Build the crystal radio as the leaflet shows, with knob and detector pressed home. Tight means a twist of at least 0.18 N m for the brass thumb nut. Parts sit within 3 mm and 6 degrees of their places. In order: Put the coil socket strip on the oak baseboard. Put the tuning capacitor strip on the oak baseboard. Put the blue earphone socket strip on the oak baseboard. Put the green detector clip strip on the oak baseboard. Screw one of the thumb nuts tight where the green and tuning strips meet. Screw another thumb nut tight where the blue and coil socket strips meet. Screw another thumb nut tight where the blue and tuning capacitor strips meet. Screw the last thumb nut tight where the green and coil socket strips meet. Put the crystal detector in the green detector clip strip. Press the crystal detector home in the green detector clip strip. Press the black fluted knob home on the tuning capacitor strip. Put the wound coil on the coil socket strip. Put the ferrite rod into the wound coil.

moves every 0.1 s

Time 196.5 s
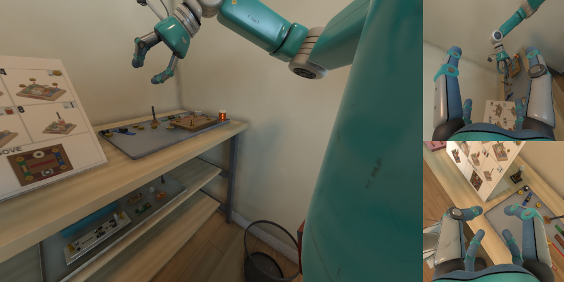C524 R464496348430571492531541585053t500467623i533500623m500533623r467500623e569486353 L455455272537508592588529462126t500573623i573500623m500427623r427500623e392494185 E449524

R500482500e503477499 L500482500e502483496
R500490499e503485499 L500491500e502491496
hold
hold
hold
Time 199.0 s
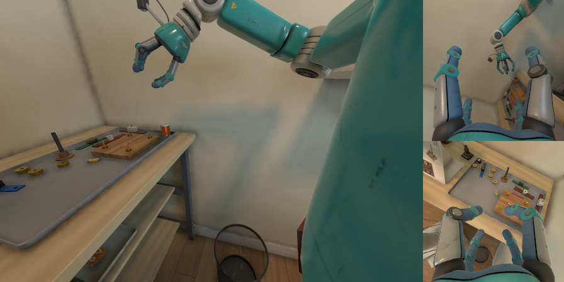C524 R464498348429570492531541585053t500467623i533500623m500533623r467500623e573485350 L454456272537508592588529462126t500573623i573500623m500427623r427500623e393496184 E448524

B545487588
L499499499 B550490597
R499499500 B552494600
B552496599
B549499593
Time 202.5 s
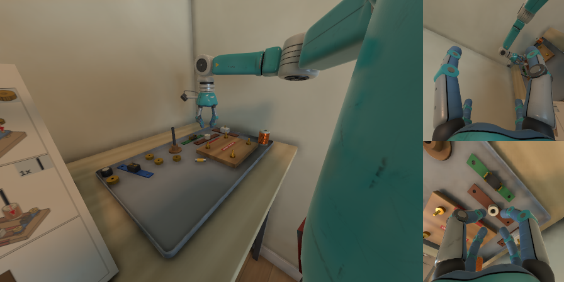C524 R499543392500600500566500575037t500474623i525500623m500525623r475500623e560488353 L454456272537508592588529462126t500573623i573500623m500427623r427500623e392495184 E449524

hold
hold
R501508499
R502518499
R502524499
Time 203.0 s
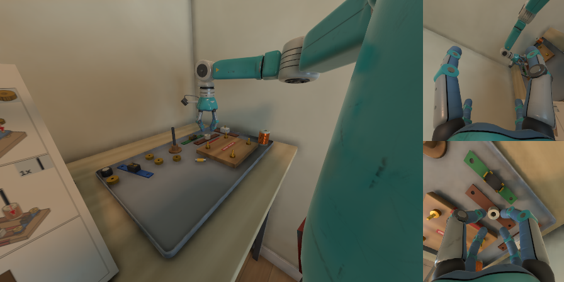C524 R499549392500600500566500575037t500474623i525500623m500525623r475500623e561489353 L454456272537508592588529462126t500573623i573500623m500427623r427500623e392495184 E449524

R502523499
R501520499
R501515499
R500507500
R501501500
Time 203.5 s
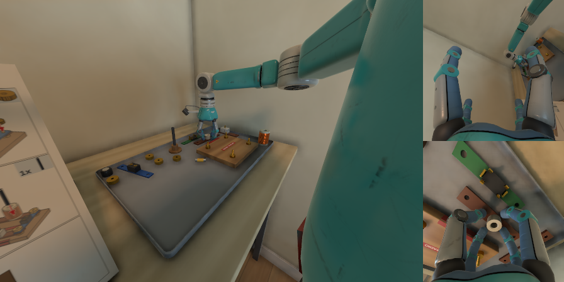C524 R499557391500600500566500575037t500474623i525500623m500525623r475500623e560494352 L454456272537508592588529462126t500573623i573500623m500427623r427500623e392495184 E449524

Rm500501500
hold
Rt500504500i496500500m500496500r504500500
Rt500511500i489500500m500489500r511500500
Rt500506498i490500497m500491497r510500497
Rt500513494i480500490m500481491r520500490
R500497499t500515492i478500487m500478488r522500487
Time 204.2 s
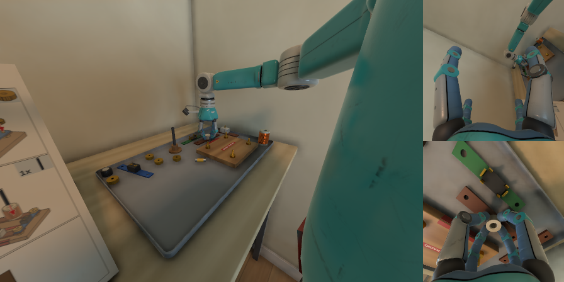C524 R499557391500600500566500575021t500482622i517500622m500517621r484500622e560494352 L454456272537508592588529462126t500573623i573500623m500427623r427500623e392495184 E449524

R501486498i480500490m500481491r519500491
R503474496t500510496i484500493m500486494r514500494
R511467488i483500492
R519468479500499500500m500485492
R528476470500498500500t500510495m500485493
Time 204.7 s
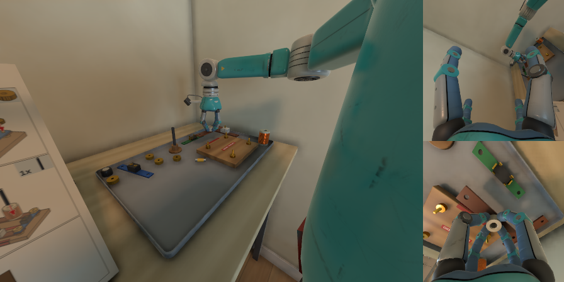C524 R504545387500600500565500576019t500483622i517500622m500516622r485500622e568487352 L454456272537508592588529462126t500573623i573500623m500427623r427500623e393495184 E449524

R533485464500498500500t500511495i481500490m500484492r515500492
R536492461500498500500t500513493i479500488m500482490r517500490
R536497459499498500500t500515492i477500486m500479488r520500488
R535500460499498500500i476500486r521500488
R532502465
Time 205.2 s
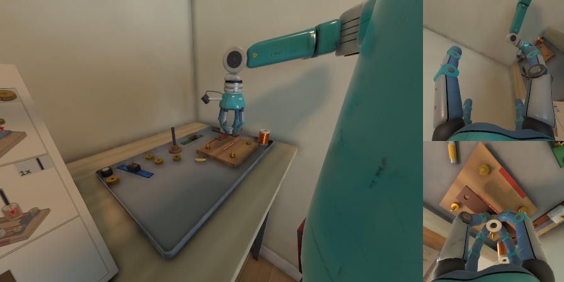C524 R522542366500600501562500578019t500484622i517500622m500516622r486500621e590472346 L454456272537508592588529462126t500573623i573500623m500427623r427500623e392495184 E449524

R524505474500498500500t500512493i479500488m501482490r517500490
R515508483t500511495i481499490m501484492r514499492
R507506491t500510495i483499491m501486493r513499493
R503501497499500500500m501485493r513499493
Ri483499491m501485493r513499493
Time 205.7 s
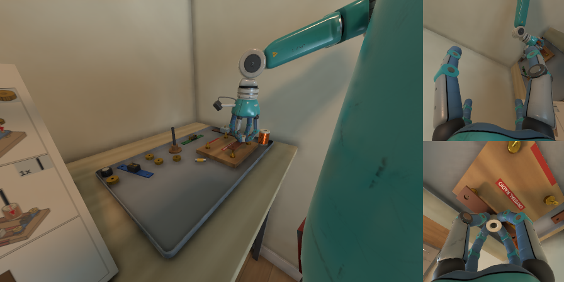C524 R530544358500600500561500579019t500483622i517500622m500516622r485500622e596464342 L454456272537508592588529462126t500573623i573500623m500427623r427500623e392495184 E449524

Ri483499491m501485492r514499493
Ri483499491m501485492r514499493
R500499500i483499491m501485492r514499493
R499499500i483499491m501485492r514499493
R499499501i483499491m502485492r514499493
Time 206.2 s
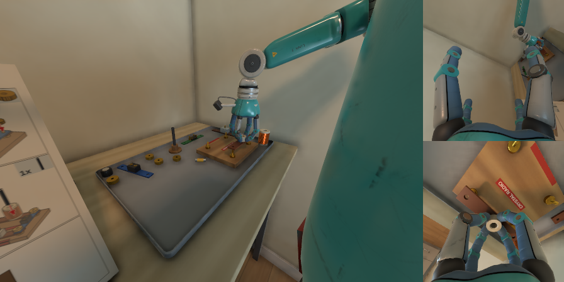C524 R529545358500600500561500579019t500483622i517500622m500516622r485500622e595464342 L454456272537508592588529462126t500573623i573500623m500427623r427500623e392495184 E449524

Ri483499491m502485492r514499493
Ri483499491m502485492r514499493
Ri483499491m502485492r514499493
Ri483499491m502485492r514499493
R501500499i483499491m502485492r514499493
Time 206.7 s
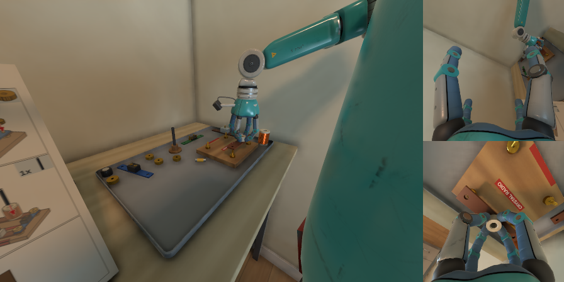C524 R529545358500600500561500579019t500483622i517500622m500516622r485500622e595465342 L454456272537508592588529462126t500573623i573500623m500427623r427500623e392495184 E449524

R502502499i483499491m502485492r514499493
R502503499i483499491m502485492r514499493
R501503499i483499491m502485492r514499493
R501504500i483499491m502485492r514499493
R501505500i483499491m502485492r514499493
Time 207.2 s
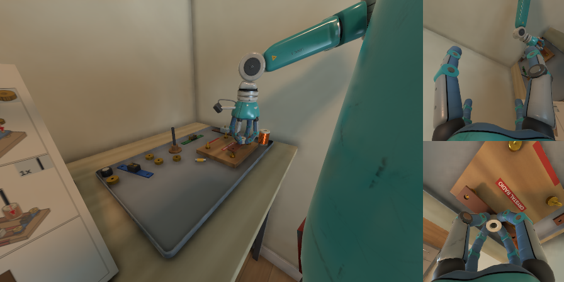C524 R530547358500600500561500579019t500483622i517500622m500516622r485500622e595466342 L454456272537508592588529462126t500573623i573500623m500427623r427500623e392495184 E449524

R500504499i483499491m502485492r514499493
R500504499i483499491m502485492r514499493
R501504500i483499491m502485492r514499493
R501504500i483499491m503485492r514499493
R500503499i483499491m503485492r514499493
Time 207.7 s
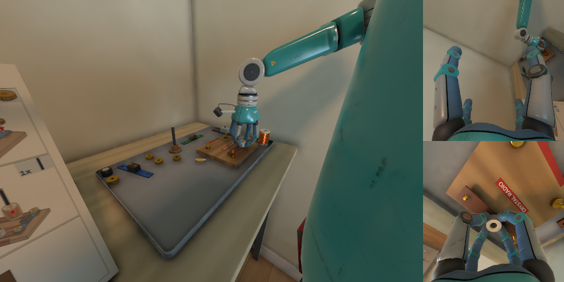C524 R530550358500600500561500579019t500483622i517500622m500516622r485500622e595468343 L454456272537508592588529462126t500573623i573500623m500427623r427500623e392495184 E449524

R500502499i482499491m503485492r514498493
R500501499i482498491m503485492r514498493
R501501500i482498491m503485492r513498493
R501502500t501511494i481498490m503484491r515498492
R501503500t501513493i479498488m503481489r517498490
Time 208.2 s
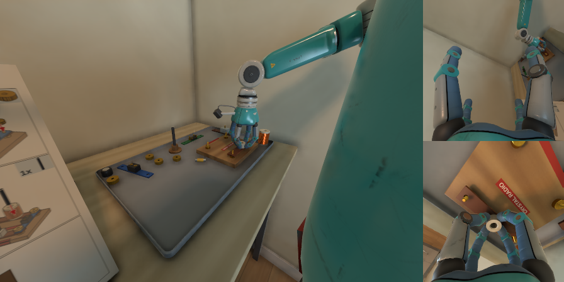C524 R530551358499600500561500579019t500483622i517500622m500516622r485500622e595469343 L454456272537508592588529462126t500573623i573500623m500427623r427500623e392495184 E449524

R500499500t501515492i476498485m503478487r521498488
Ri476498485m503478487r520498488
Ri476498485m503478487r520498488
Ri476498485m503478487r520498488
Rt501515492i476498485m503479487r520498488
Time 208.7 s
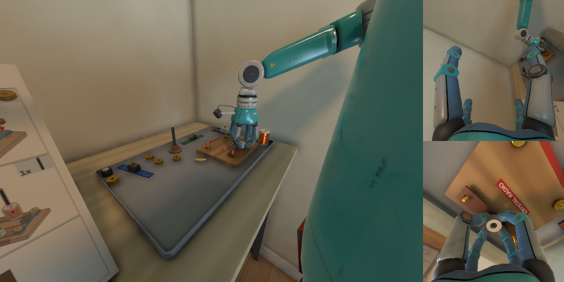C524 R530551358500600500561500579019t500484622i517500622m500516622r486500621e595469343 L454456272537508592588529462126t500573623i573500623m500427623r427500623e392495184 E449524

Rt501515492i476498485m503479487r520498488
Rt501513494i479498488m502481490r517498491
Rt500505498i491499496m501492497r507499497
Rt500499500i501500500m500501500r499500500
Rt500498500i502500500m500502500r498500500
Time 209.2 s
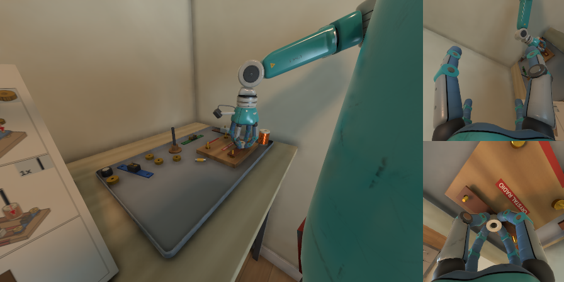C524 R530550358499600500561500579020t500483622i518500623m500517622r485500622e595469343 L454456272537508592588529462126t500573623i573500623m500427623r427500623e392495184 E449524

Rt500497500i503500500m500503500r497500500
Rt500496500i503500500m500503500r497500500
Rt500493500i507500500m500508500r492500500
Rt500491501m500509501r492500501
Rt500491501m500510501r493500501
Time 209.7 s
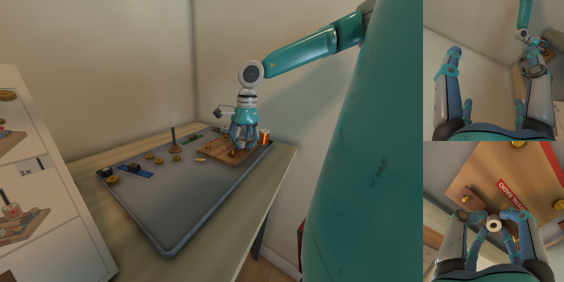C524 R530551358500600500561500579033t500476622i524500623m500523622r478500622e595469343 L454456272537508592588529462126t500573623i573500623m500427623r427500623e392495184 E449524

Rt500492502m500508502
R501499500t500494501m500507501
R501490501500501500500t500498501i499500500m500502501r501500500
R500479503501503500500t500507498i491500497m500491497r509500497
R497474515502514500500t500516495i482500493m500479492r518500492
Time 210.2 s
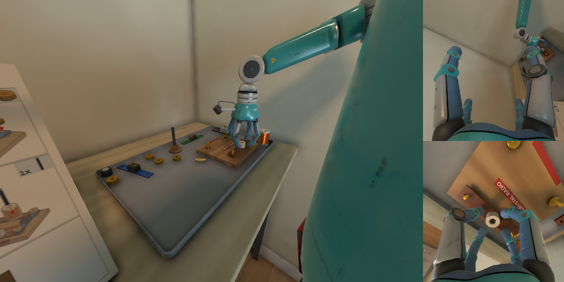C524 R529546359500600501563500578044t500470623i525500622m500528623r476500623e595466342 L454456272537508592588529462126t500573623i573500623m500427623r427500623e392495184 E449524

R495476530503527500500t500501500i502500501m500499500r497500501
R493483541504535501500t500497502
R493490544505539502500m500510504
R492494546505540502500t500498501
R492497547505541503500r498500500
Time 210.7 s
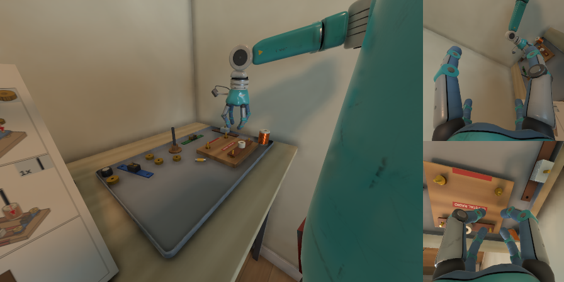C524 R526539380501600508597497526039t500473623i526500623m500526623r474500623e590472346 L454456272537508592588529462126t500573623i573500623m500427623r427500623e392495184 E449524

R492499546506541504500
R493500546506541504500
R493502545506539505500
R493505543506537505500
R495510532505528504500
